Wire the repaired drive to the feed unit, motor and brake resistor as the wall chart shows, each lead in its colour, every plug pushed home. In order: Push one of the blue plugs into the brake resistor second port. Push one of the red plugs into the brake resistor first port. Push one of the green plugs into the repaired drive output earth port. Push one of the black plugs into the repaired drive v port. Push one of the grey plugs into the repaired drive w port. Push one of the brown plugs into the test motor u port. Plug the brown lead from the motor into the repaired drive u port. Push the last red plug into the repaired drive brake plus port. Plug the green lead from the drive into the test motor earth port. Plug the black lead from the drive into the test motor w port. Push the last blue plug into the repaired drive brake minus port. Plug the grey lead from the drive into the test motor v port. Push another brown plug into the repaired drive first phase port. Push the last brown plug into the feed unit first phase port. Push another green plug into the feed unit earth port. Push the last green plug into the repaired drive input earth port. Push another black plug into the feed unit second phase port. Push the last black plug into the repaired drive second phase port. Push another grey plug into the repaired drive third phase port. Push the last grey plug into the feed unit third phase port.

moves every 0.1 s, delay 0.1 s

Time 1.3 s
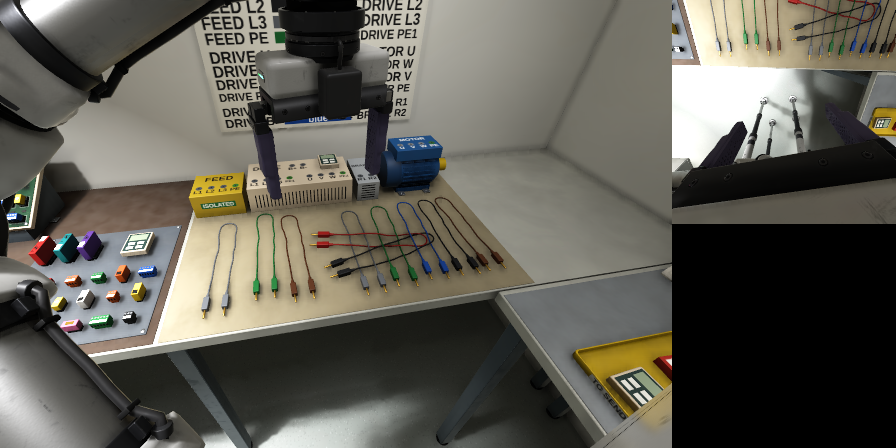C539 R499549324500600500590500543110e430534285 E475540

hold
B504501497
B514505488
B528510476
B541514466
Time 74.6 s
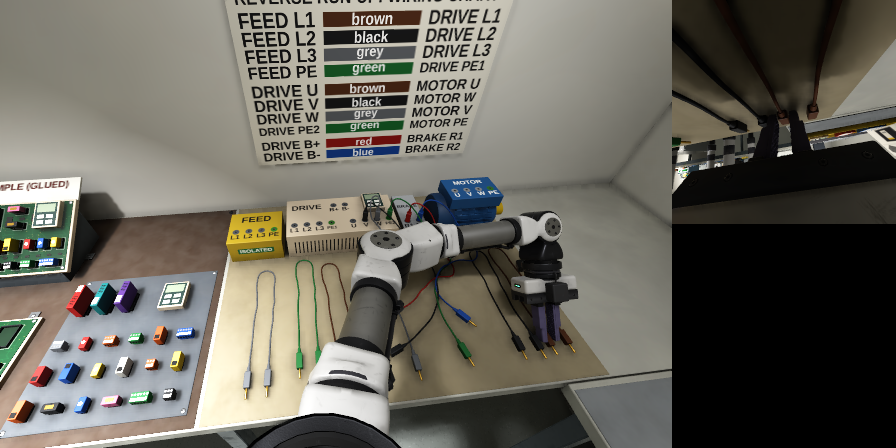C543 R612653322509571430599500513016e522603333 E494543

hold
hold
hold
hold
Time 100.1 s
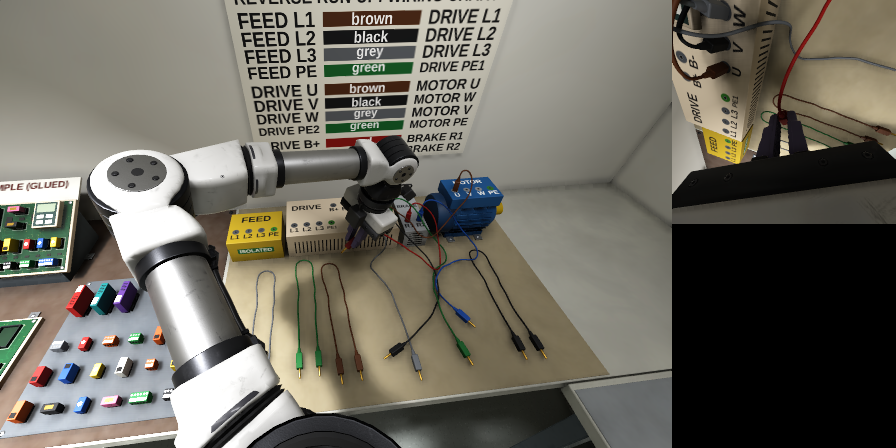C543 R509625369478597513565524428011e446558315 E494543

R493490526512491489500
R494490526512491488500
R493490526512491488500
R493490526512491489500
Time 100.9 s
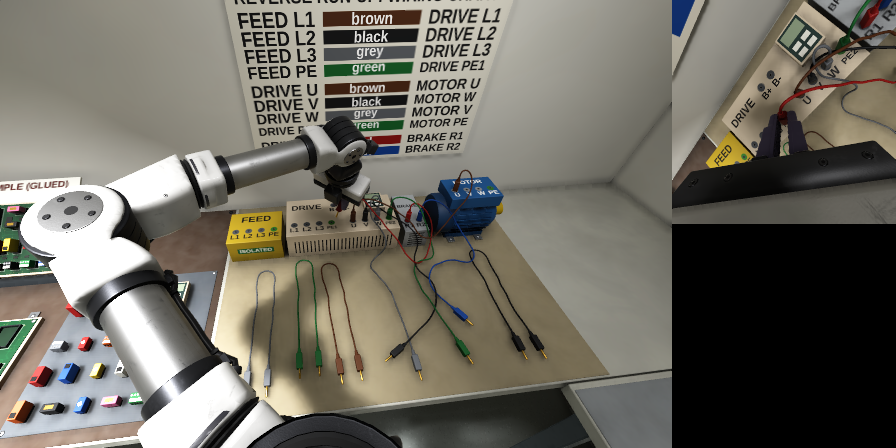C543 R503617391502590544589519458011e435562306 E494543

R493490526512491489500
R493490527512491488500
R494491526512491488500
R494495525511491489500
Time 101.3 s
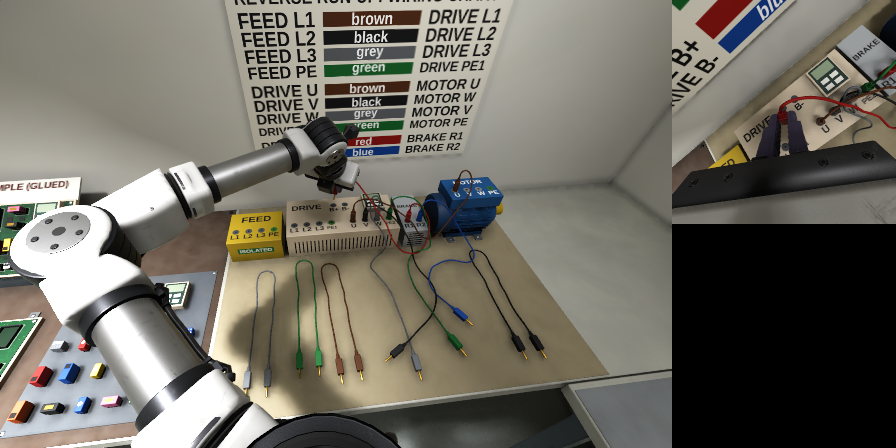C543 R500613403510579560596509473011e431568303 E494543

R495505520510492490500
R497516514509493492500
R499524507506496495500
R501526502
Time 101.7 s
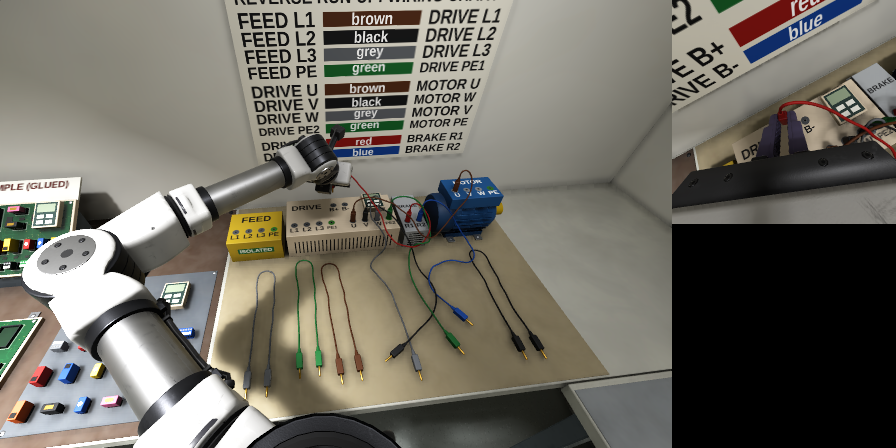C543 R499618409512570570599500483011e429577303 E494543

R501517500
hold
hold
hold
hold
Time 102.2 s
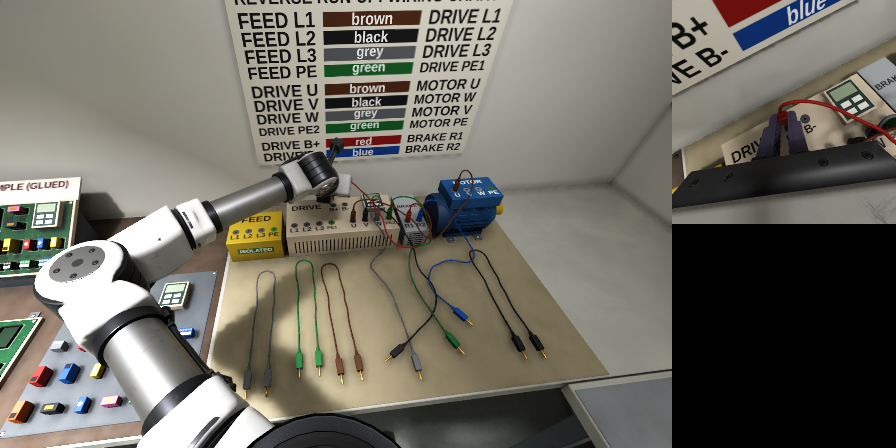C543 R499623409512570570599500483011e429580303 E494543

R500505499499500501500
R500510498498500502500
R500511499
R500508500
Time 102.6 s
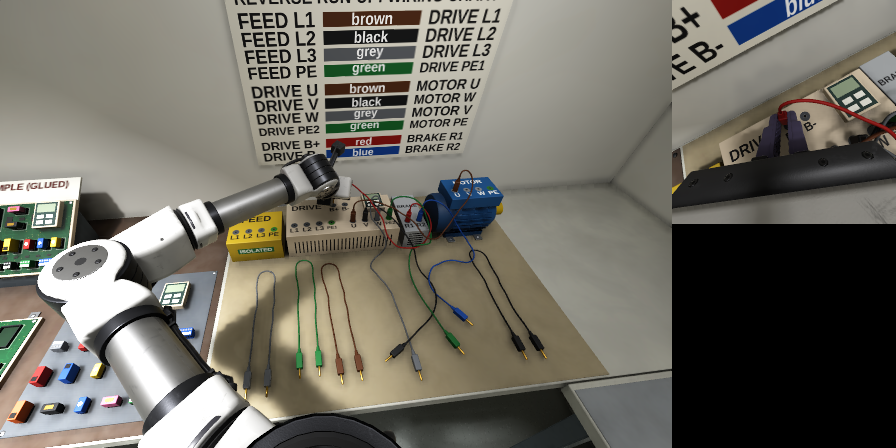C543 R499626409511571569599501483011e430580303 E494543

R500508500
R500508499
R500509500
R500504501
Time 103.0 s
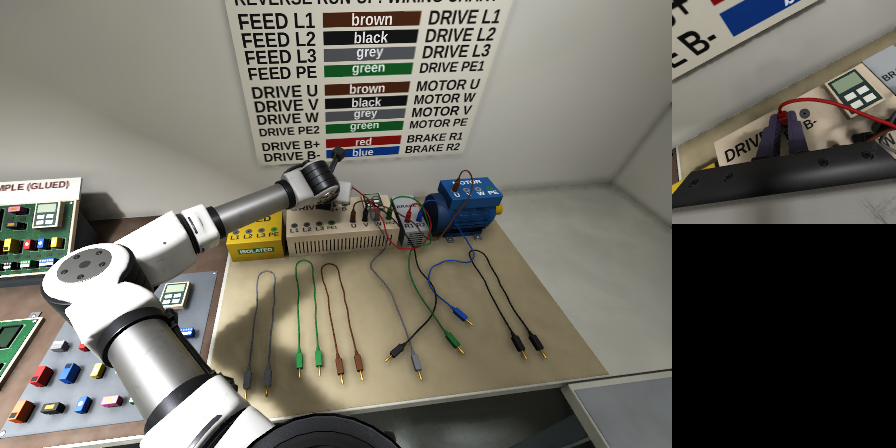C543 R499628409511571569599501483011e430582303 E494543

hold
hold
R500505501
R500510501499500500500
R500513502
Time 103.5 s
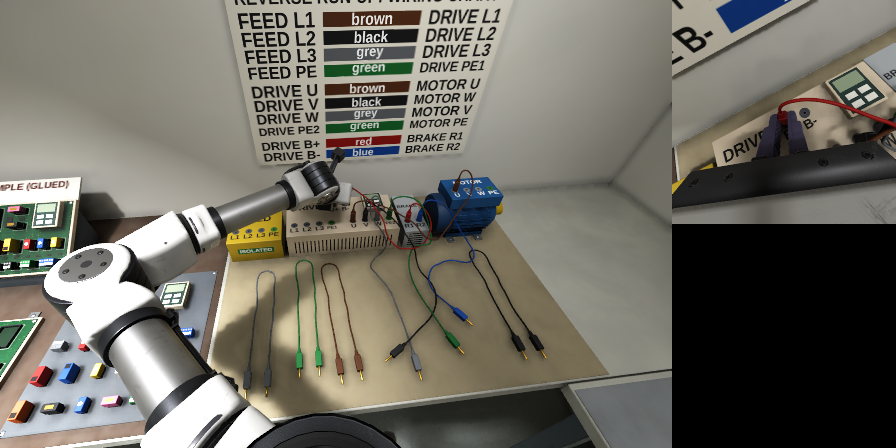C543 R499629409511571569599501483011e430582304 E494543

R500515502
R500516502
R500514502
R500514502497500501500
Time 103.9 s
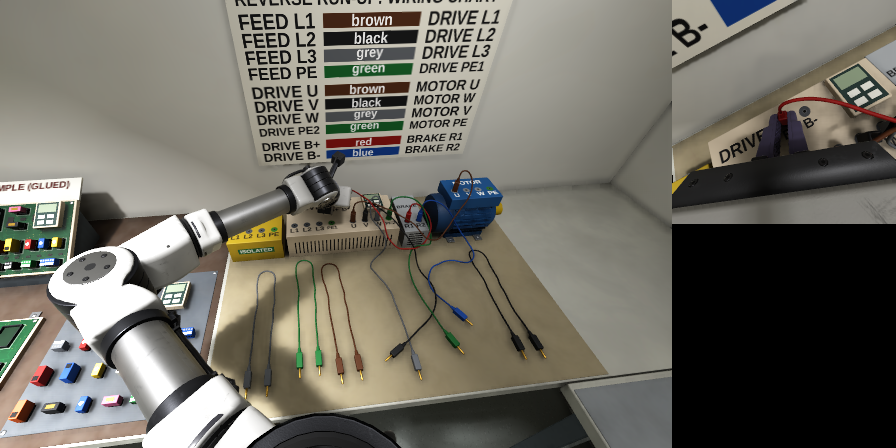C543 R499631409512571570599501483011e430584304 E494543

hold
R500510502
R500505501498500500500
R500502501499499500500
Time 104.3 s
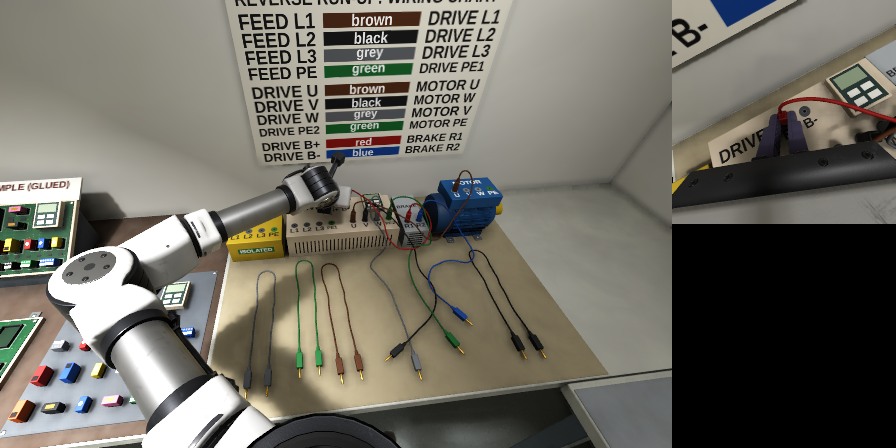C543 R499631409512571569598501483011e430583304 E494543

R500499500
R500499500500500500500
hold
hold
R500499500500500500510
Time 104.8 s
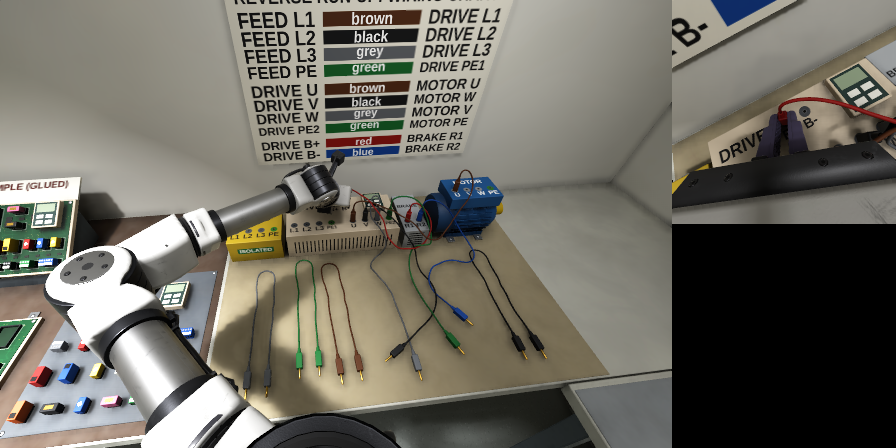C543 R499631409512571569599501483011e430583303 E494543

R500499500500500500509
hold
hold
hold
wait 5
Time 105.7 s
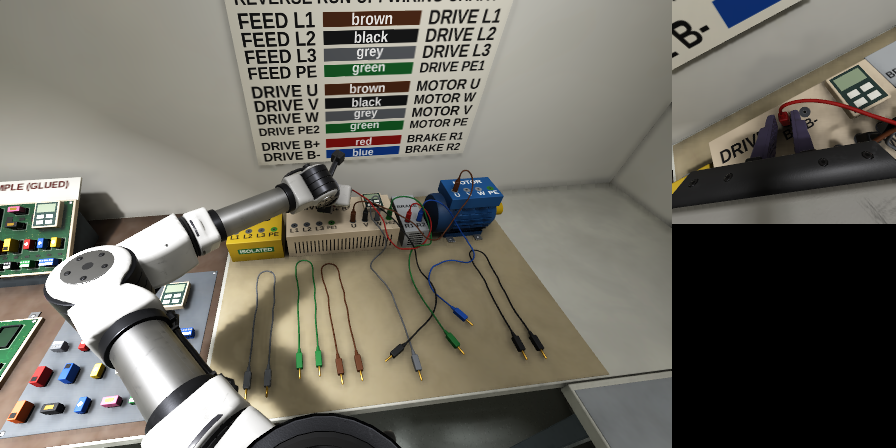C543 R499630409512571569599501483020e430583303 E494543

R499495494e497500497
R498485485
R498478477499499500500
R502477472496498500500
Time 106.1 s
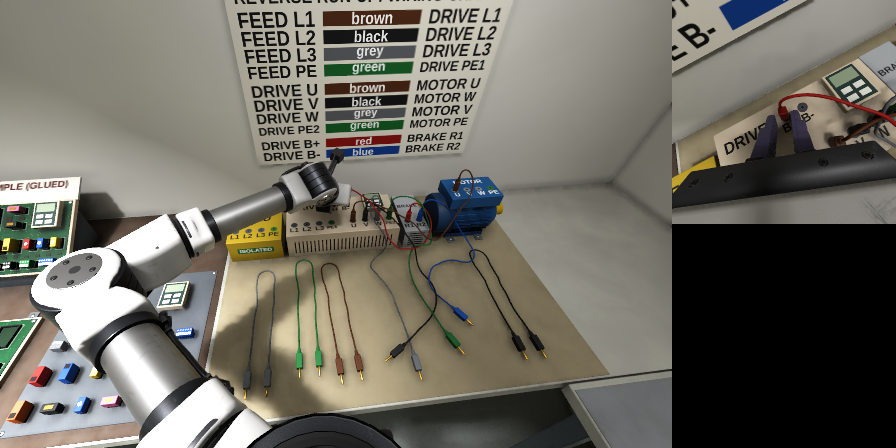C543 R499625403511571569599501484020e427580300 E494543

R509483469491497500506
R515491470486495500500
R520498472483494500500
R523502473482493499500
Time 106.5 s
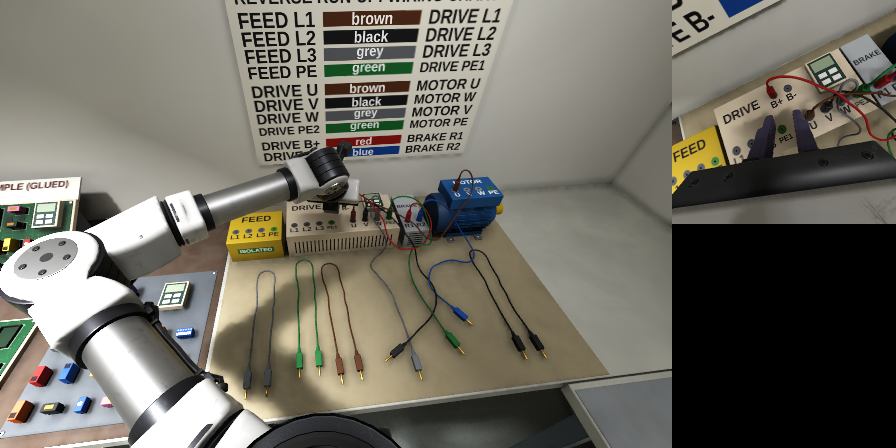C543 R504620390507583556600498490026e429571302 E494543

R523503474482493499500e517493519
R522503474482493499500
R522504475482493499500
R523503475483493500500
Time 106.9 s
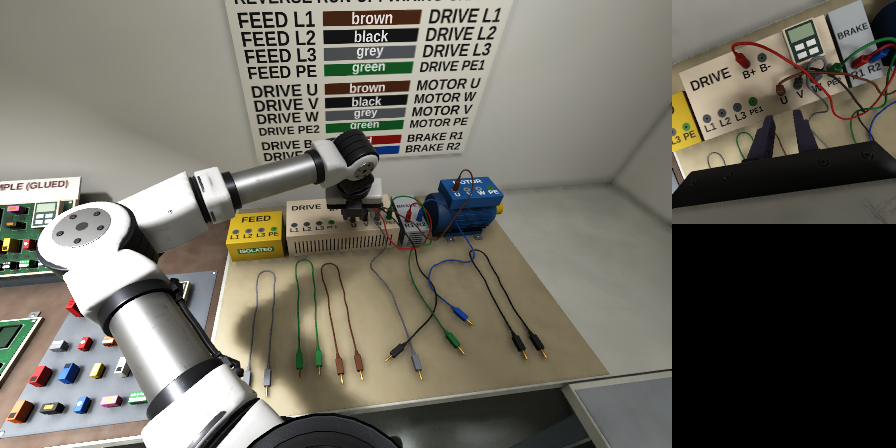C543 R514621379504594533600495502026e437568310 E494543

R523503474483493500500
R523504474482493499500
R522505475482493498500
R523506474483494498500
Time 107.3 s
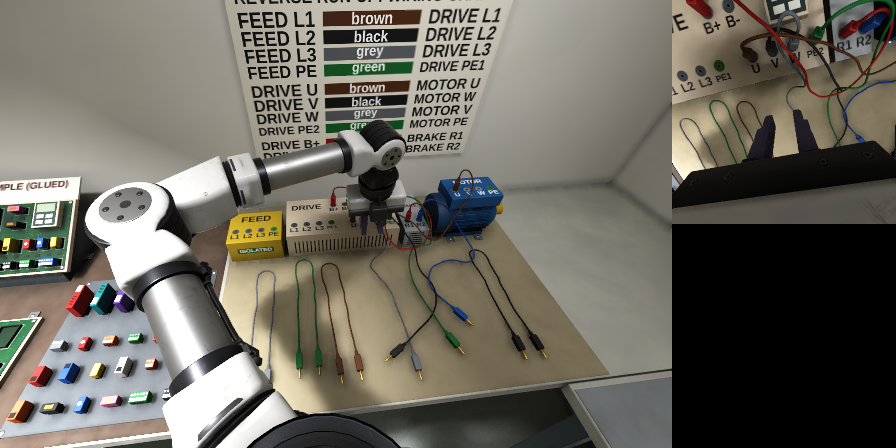C543 R524623368503600508599496514026e445567317 E494543

R523507474483494498500
R523509474482493498500
R523510474482493497500
R524512474483493496500
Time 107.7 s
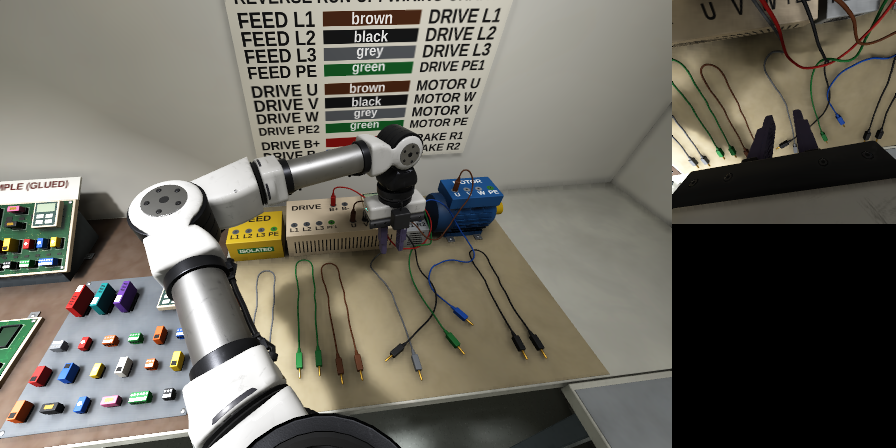C543 R534626356507598482597497524026e451572322 E494543

R524513473483494496500
R524515473483494496500
R524516473483493495500
R524518473484493494500
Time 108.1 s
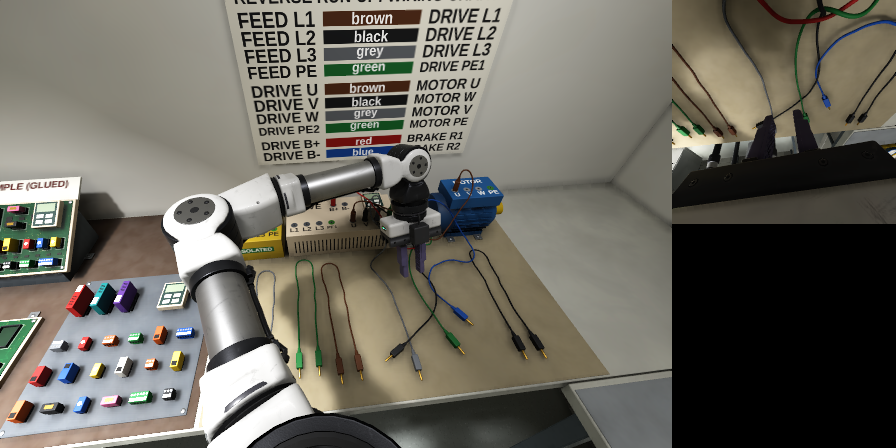C543 R545633345516590459594499534026e456582326 E494543

R524519473484493494500
R524519474484493494500
R521517477485494495500
R517514481488495496500
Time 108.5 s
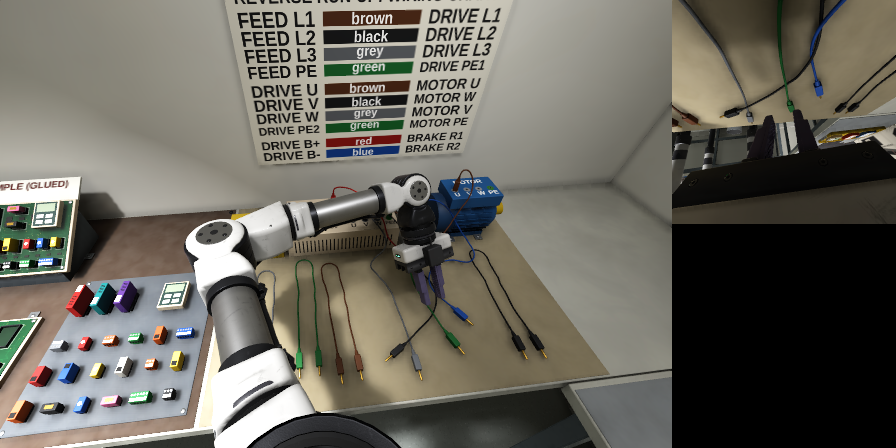C543 R555641334528576442590500544026e458595326 E494543

R512509487493496497500
R506504494497498498500
hold
hold
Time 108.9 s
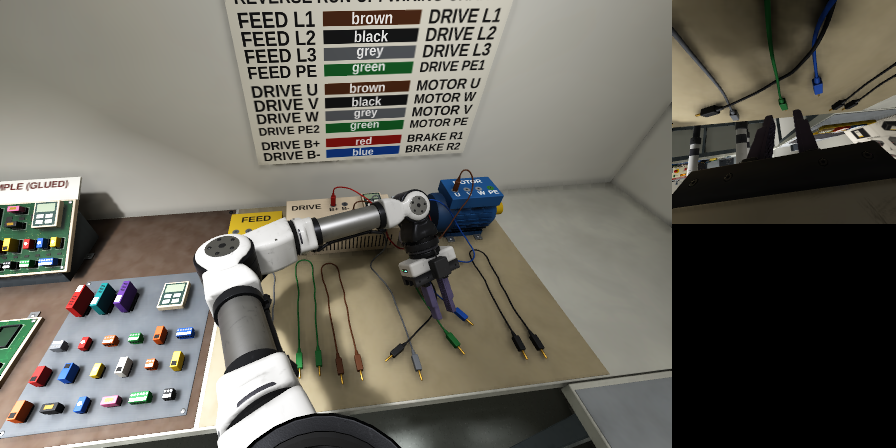C543 R558643331533571438588500547026e459599325 E494543

R502506494
R506513488
R508516485
R507515485500499500500
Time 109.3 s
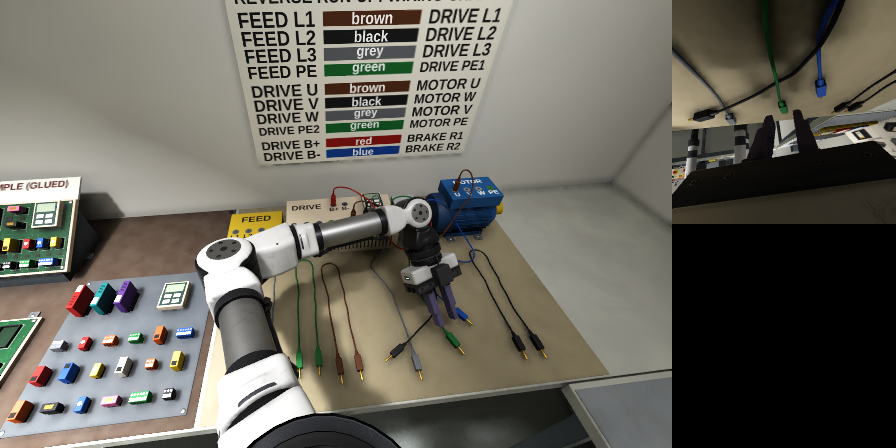C543 R560647326533571438588500547026e459602325 E494543

R507514485
R506513487
R504508492
hold
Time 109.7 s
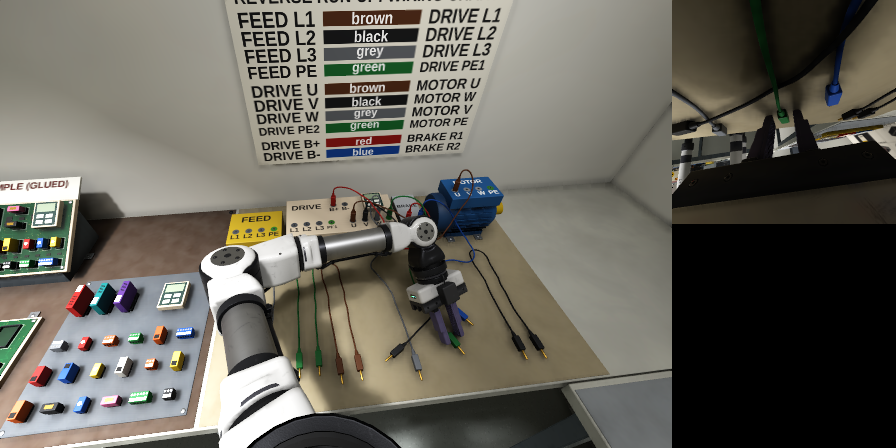C543 R562653321533571438588500548026e459605324 E494543

hold
R500500500500500500474
hold
hold
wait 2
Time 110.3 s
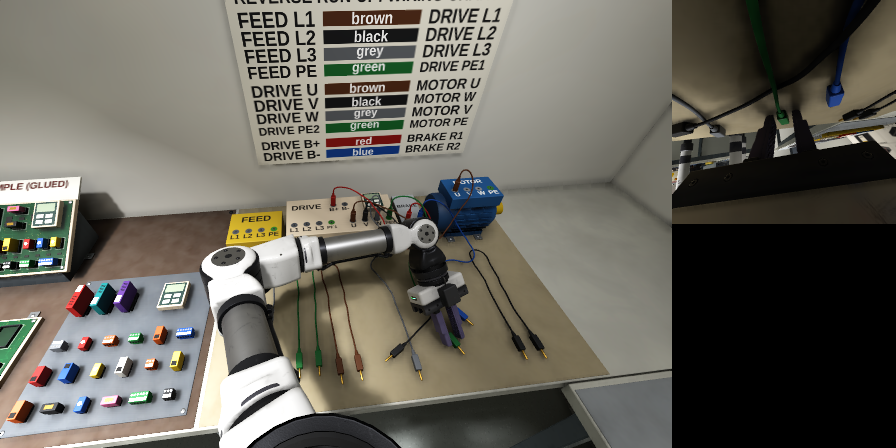C543 R562653321533571438588500548012e459605324 E494543

hold
hold
hold
R502486505505500502500
R504471510510501504500
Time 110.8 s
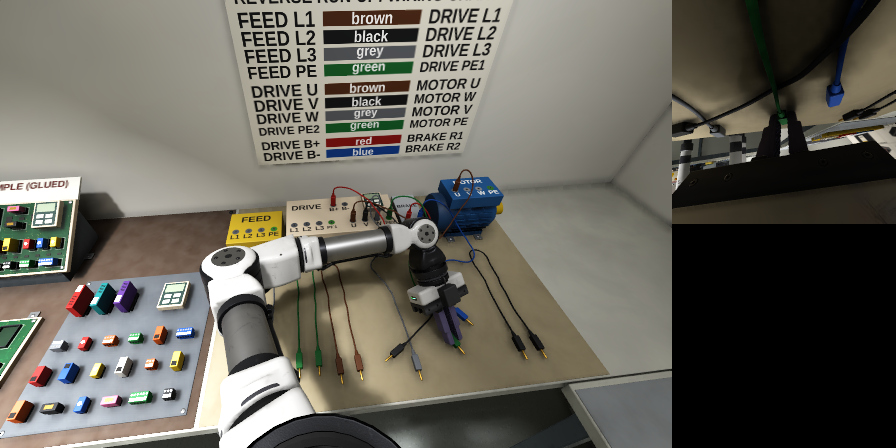C543 R563651322533573440588500548011e460603325 E494543

R508462516513501506500
R510460522515501507500
R513463528517502507500
R515469531517502507500
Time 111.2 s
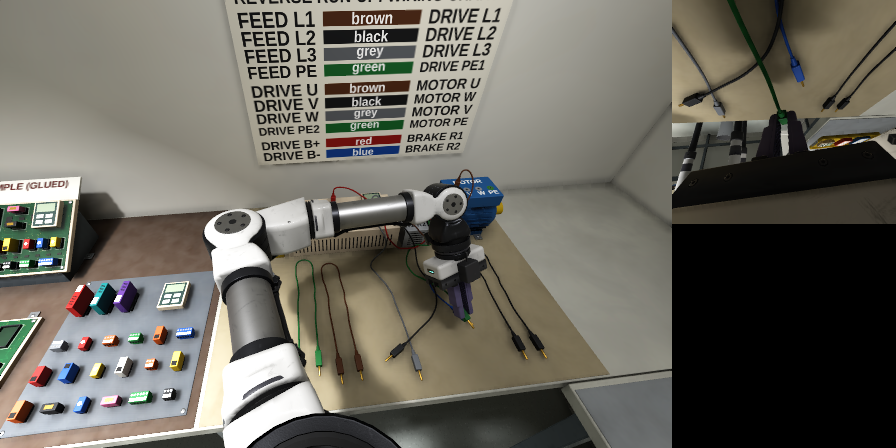C543 R567634331523587457589498546011e467585331 E494543

R517475535517501507500
R518479538517501507500
R519481540517501507500
R519481540518502507500
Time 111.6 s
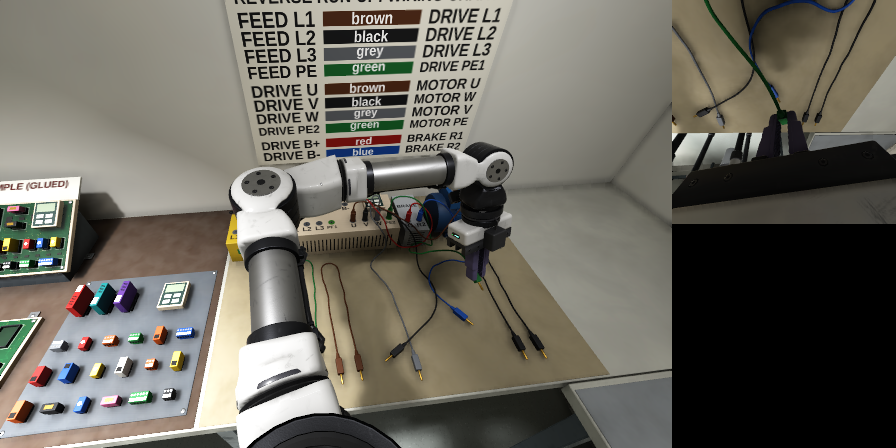C543 R574624347513597480590497543011e480570334 E494543

R518481539518502507500
R518481539518501507500
R518482540517501507500
R518482540517502507500
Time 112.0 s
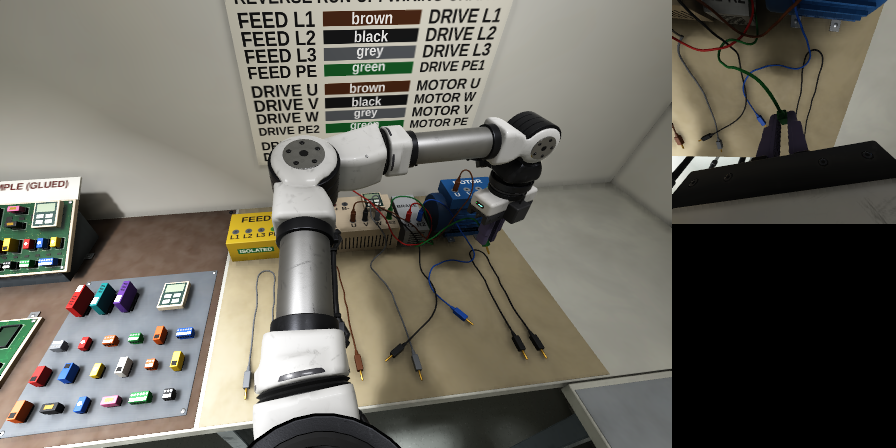C543 R583616364502600505591496540011e495560334 E494543

R518481540518502507500
R518481541518502507500
R518481541518501507500
R518482541518501507500
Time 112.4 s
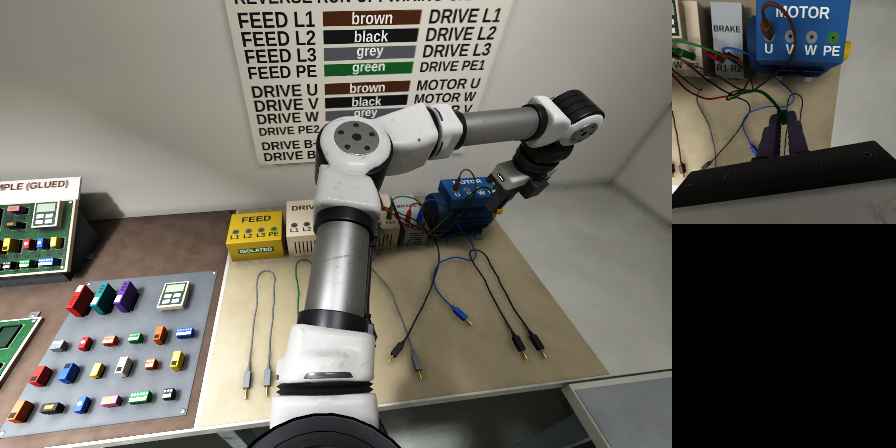C543 R590607381492595530593496537011e511554332 E494543

R518481540518502507500
R518481540518502507500
R518482541518502508500
R517487539518502508500
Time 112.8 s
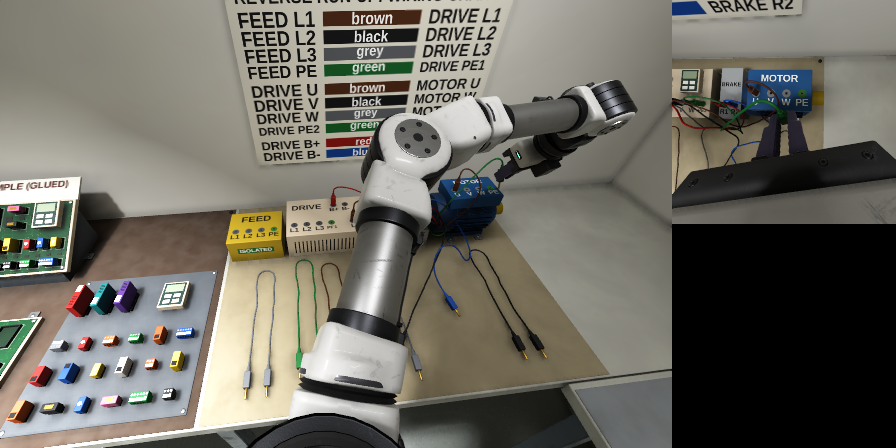C543 R598599399483583553594497534011e527553328 E494543

R512501531516502506500
R506516521513501505500
R501526511507501503500
R501527504
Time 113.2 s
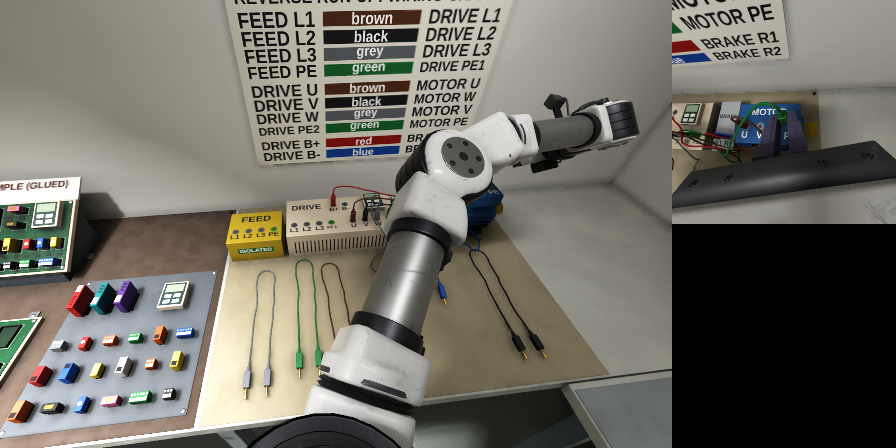C543 R602603408478570568595498532011e534557327 E494543

R499517501
R500507499500500500500
hold
R500500500
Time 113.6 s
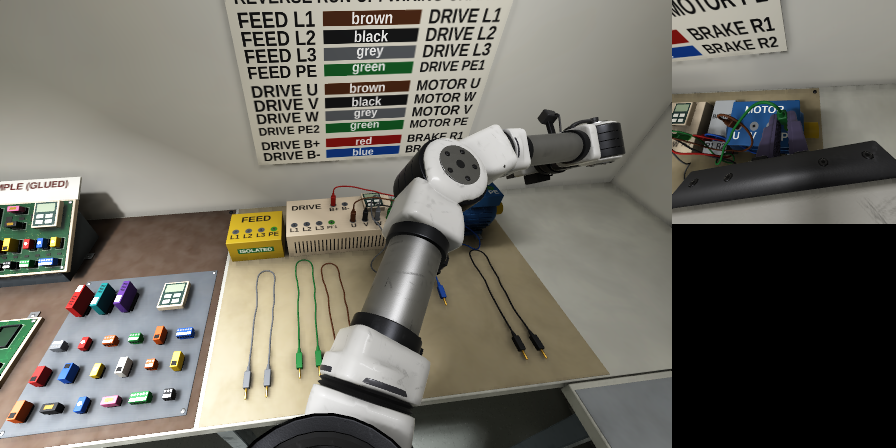C543 R602608408478570568595498532011e534559328 E494543

hold
R500501500
R501506500500500501500
R501511500499500501500
R501511500
R500508500
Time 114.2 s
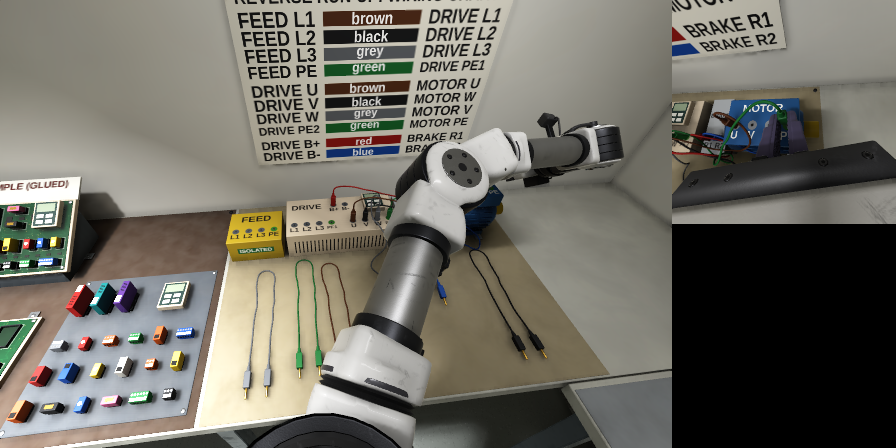C543 R602611408478571567595499532011e535561328 E494543

R500507500
R500508500
R500506500
hold
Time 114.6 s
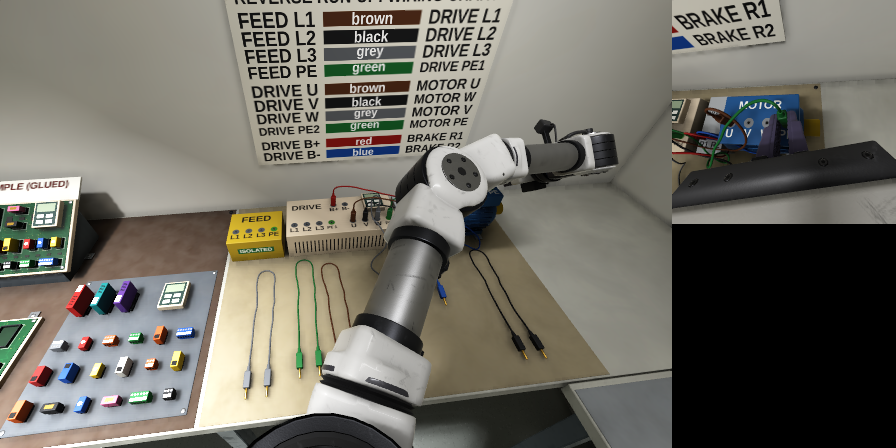C543 R602613408478570567595499532011e535562328 E494543

hold
R500506501
R500511501499500500500
R500513501
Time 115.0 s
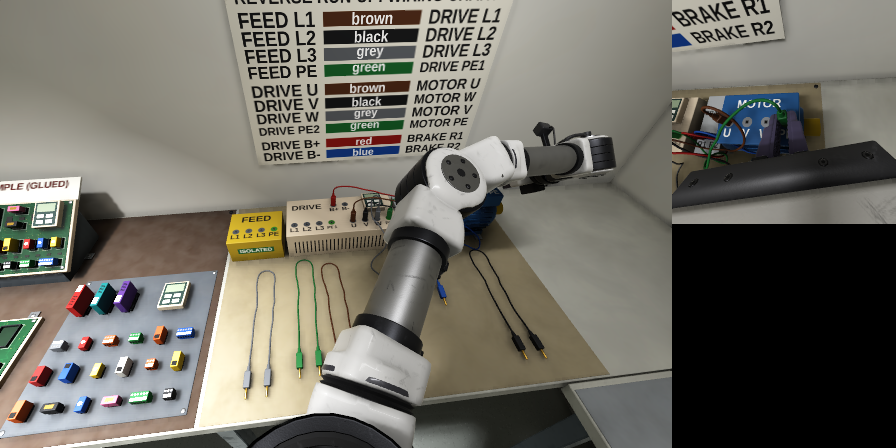C543 R602615408478571567595499532011e535563328 E494543

R500514502
R500514502498500500500
R500513502
hold
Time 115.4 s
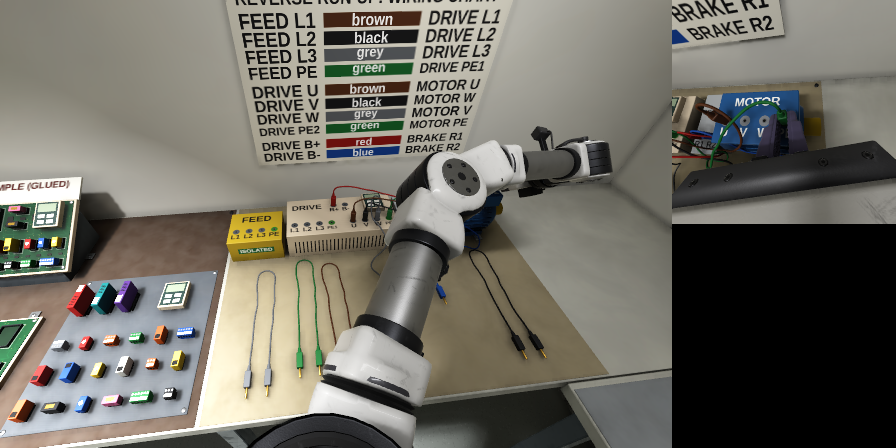C543 R602616409477570568595499533011e536564329 E494543

hold
R500509502
R500505501499500500500
R500501500
R500499500
R500498500500500500500
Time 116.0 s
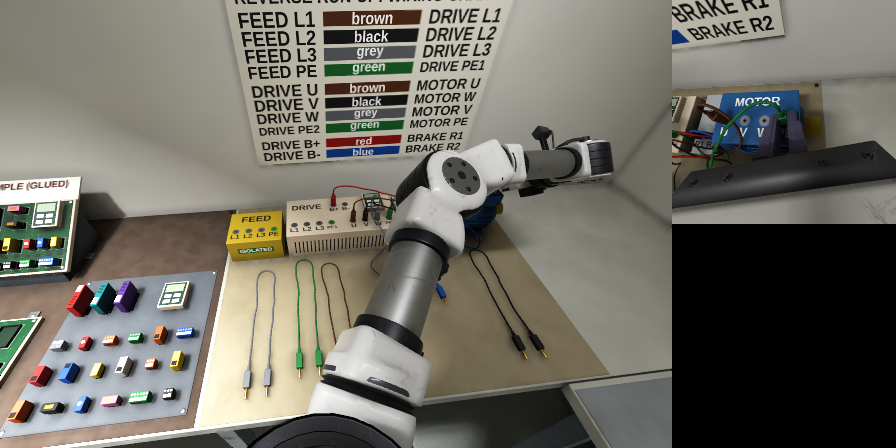C543 R602616408477570567595499533011e535563328 E494543

hold
hold
R500498500500500500510
R500498500500500500509
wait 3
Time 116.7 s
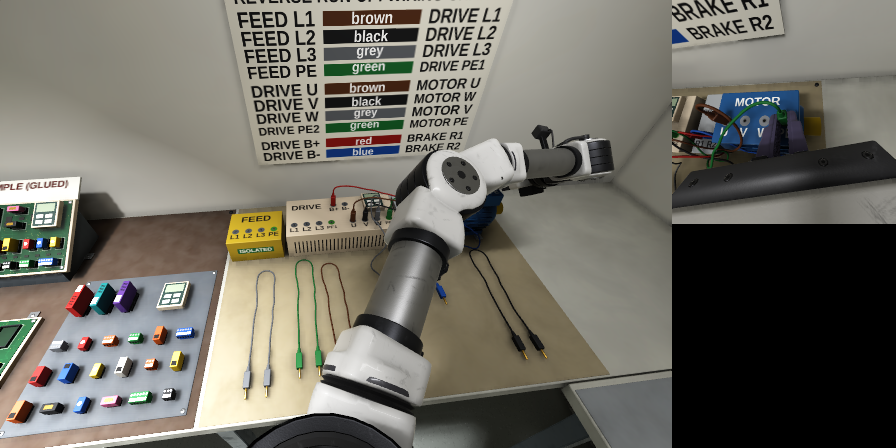C543 R602615408477571567595499533020e535563328 E494543

hold
R502496495
R505485485
R505478476498501500500
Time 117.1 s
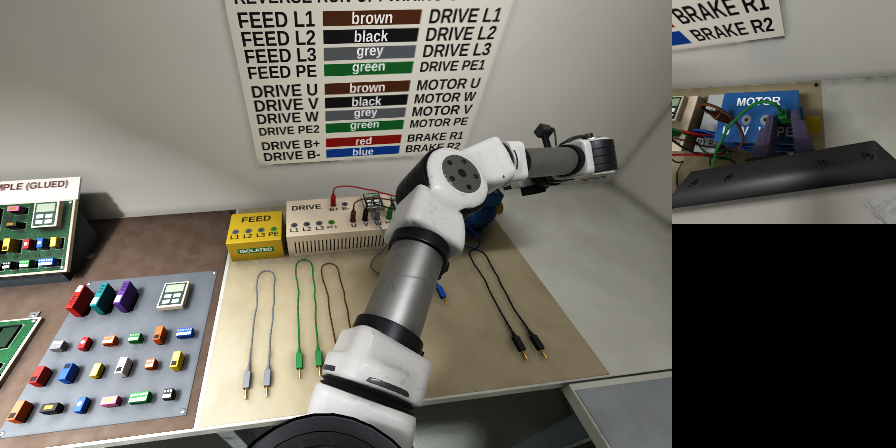C543 R603613405477571567595500533020e535561328 E494543

R501478471495502499500
R495485471490504499506
R489493473486506498500
R484500475483507498500
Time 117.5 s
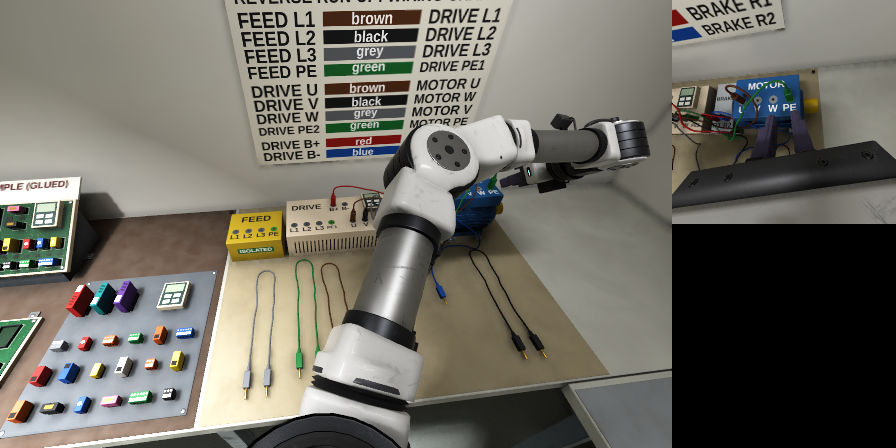C543 R601606393483579559596501527024e527553329 E494543

R482503476482507498500
R482504478482507498500
R482505478482507498500
R482506478481506498500
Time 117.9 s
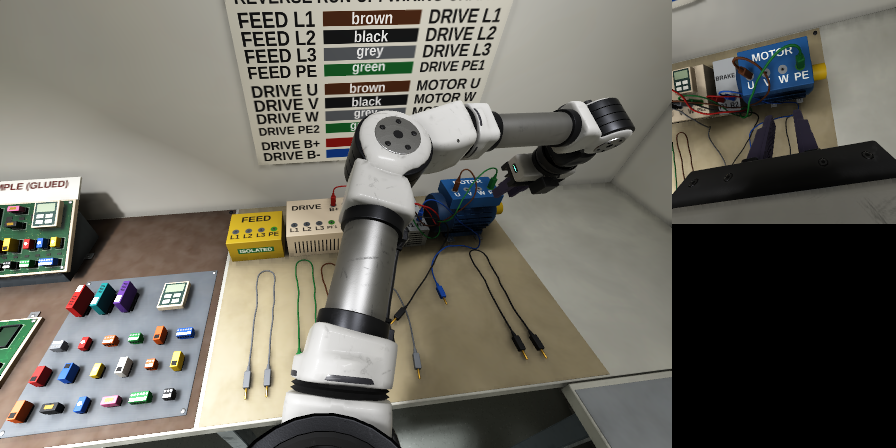C543 R594607383490592538599504515026e514552331 E494543

R483505478482506498500
R483505478482507498500
R482505478482507498500
R482505478482507498500
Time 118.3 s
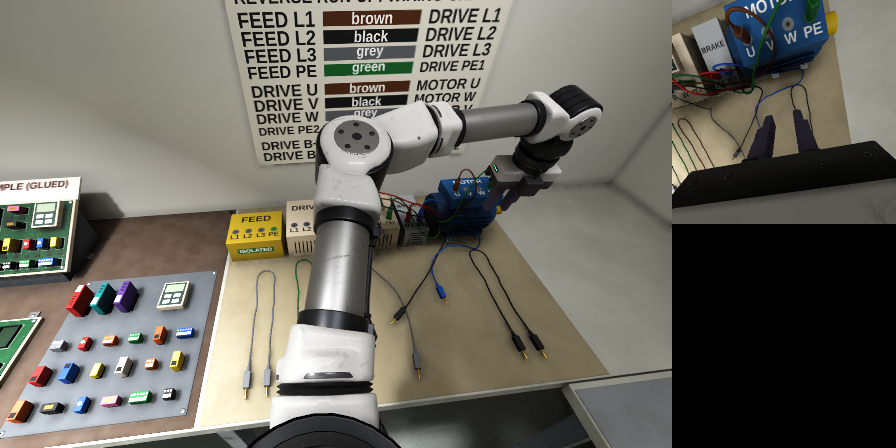C543 R586609373496599513600503504026e504555333 E494543

R482506478482507498500
R481507478482507499500
R480509479482507500500
R478512479483507502500
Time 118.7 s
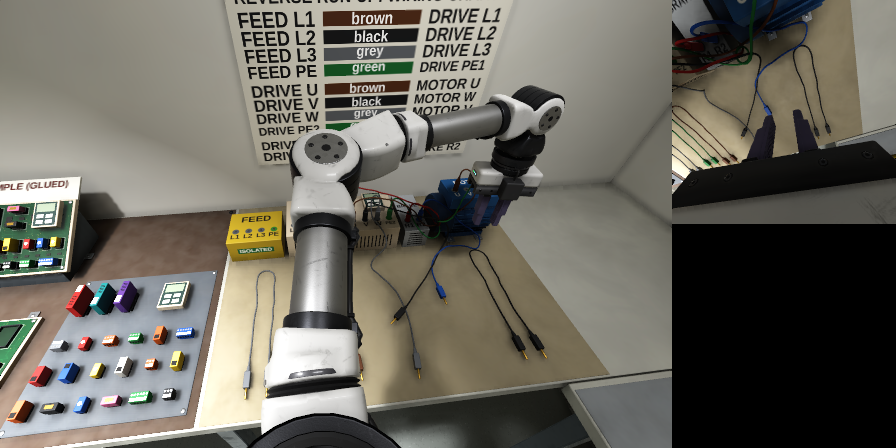C543 R578612364498599487600501493026e497561335 E494543

R476516480483507503500
R475518480483508504500
R474519480483508504500e491509501
R474520480483508504500e492499499
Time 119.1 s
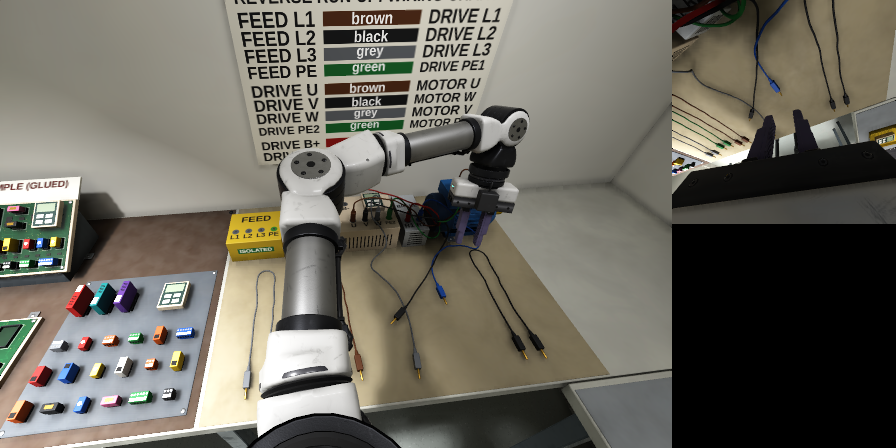C543 R567620355491593463598502481026e492568336 E494543

R473520481483507504500e496498500
R474520481483507505500e497503500
R474520481484508504500e498505501
R477517482485507504500e499506501
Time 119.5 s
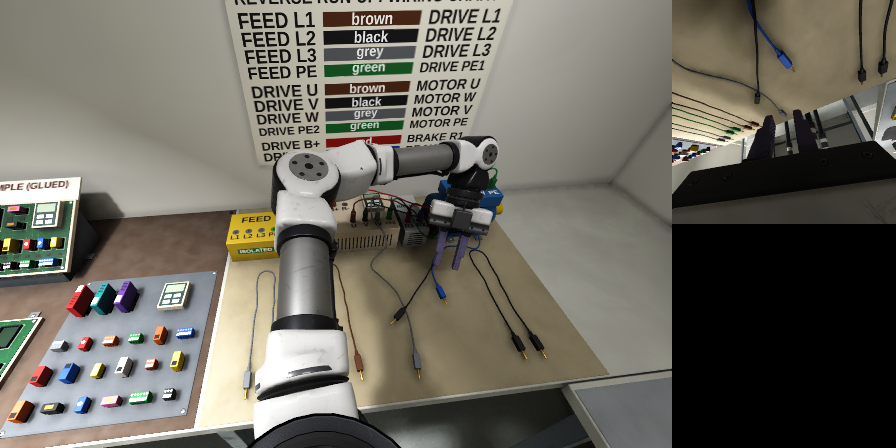C543 R556629346480580443595502469026e490568336 E494543

R481514486488506503500e500502500
R487509491492504502500e502499500
R494504496e501498500
hold
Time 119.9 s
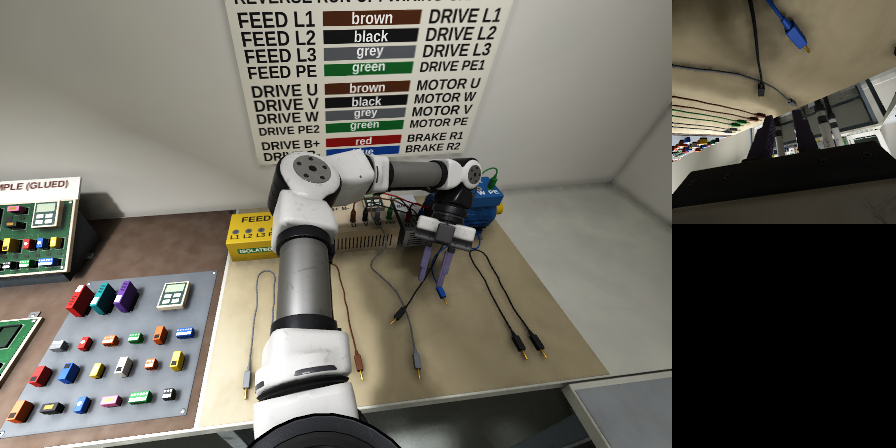C543 R550633342474571435593500463026e490568336 E494543

hold
hold
R498504501500505500500
R495509501500509500500
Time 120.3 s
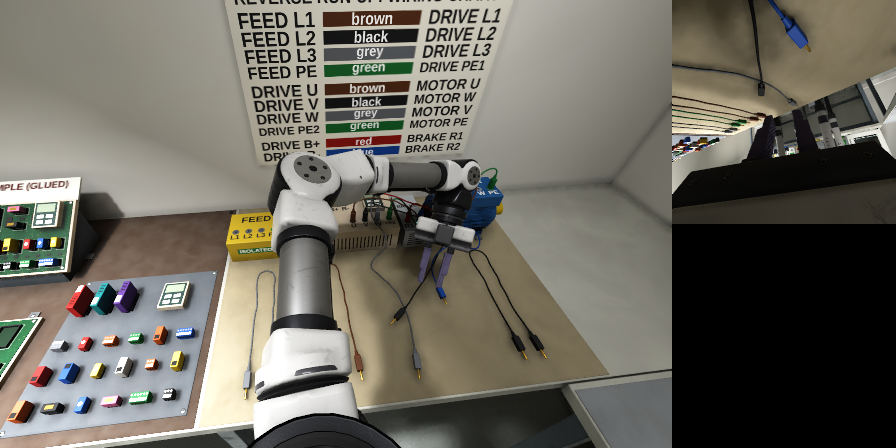C543 R550633342472572436592500461026e491569336 E494543

R492513502500513501500
R490514503500515500500
R491514503500516500500
R491514503500515500500
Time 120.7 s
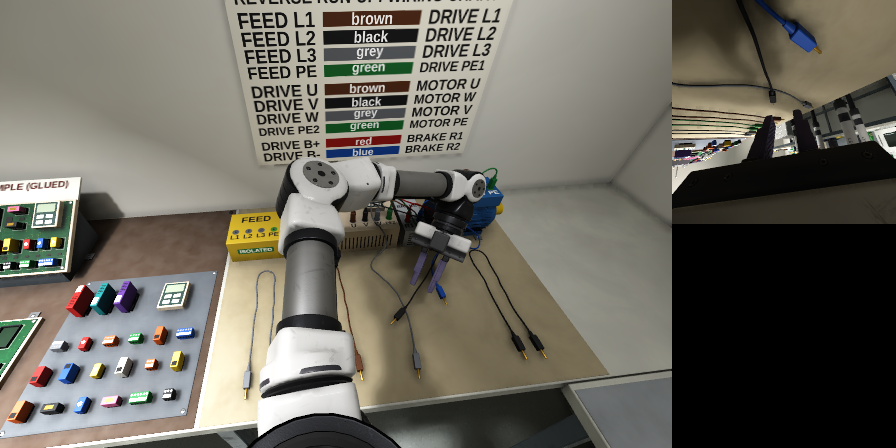C543 R546639343460571443582500443026e494572337 E494543

R493512503500513500500
R494509502500509500500
R497505501500505500500
hold
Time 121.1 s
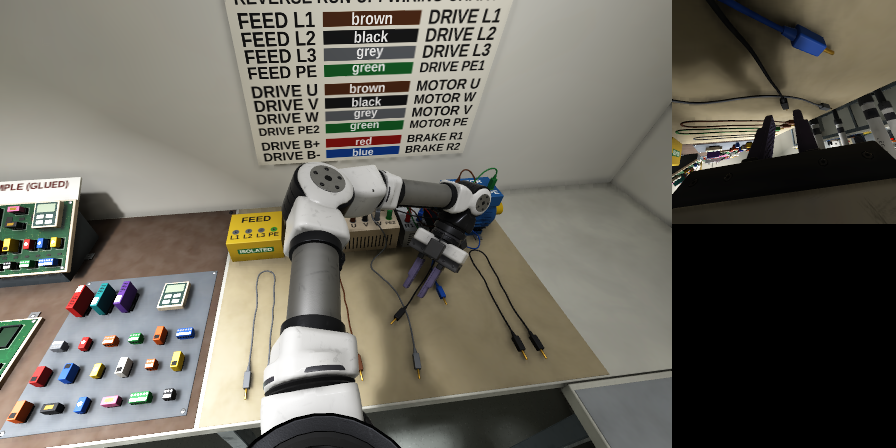C543 R544643344452571449573500432026e495573337 E494543

hold
hold
R494504493500499500493
R488509487
R485511485500499500500e483498498
